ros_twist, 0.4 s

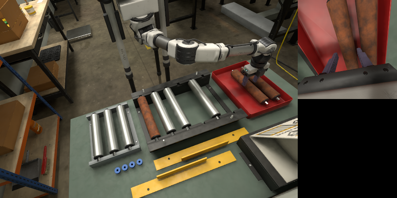R 645 459 62, 0 1 -100, -1 100 1, 57. Base. Camera 1137 -170 768, -65 8 -76, 28 95 -15

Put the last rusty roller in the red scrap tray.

twist: {linear: {x: 0.006, y: -0.146, z: 0.175}, angular: {x: 0.00, y: 0.00, z: 0.00}}
gripper: {position: 0.064}
cmd_vel: {linear: {x: 0.000, y: 0.000}, angular: {z: 0.000}}
